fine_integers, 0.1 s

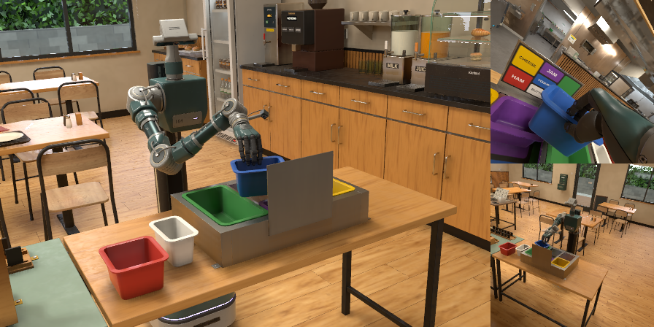R 696 1 252, 38 -8 -92, 90 -19 39, 0, tips 16 37 124, 24 51 125, 4 51 123, -13 48 122, -27 51 109. Base. Camera 2056 -808 756, -83 47 -31, 50 86 -4
69637,100,25214,21826,17699,3585,0,1566,3672,12378,2409,5105,12519,367,5105,12320,-1318,4779,12173,-2708,5075,10947,0,0,0

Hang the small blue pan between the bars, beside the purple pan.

68365,1168,25199,21259,18257,3865,0,1389,5389,11760,1940,3846,11929,466,5014,12328,-1205,4405,11983,-2718,4992,10919,0,0,0
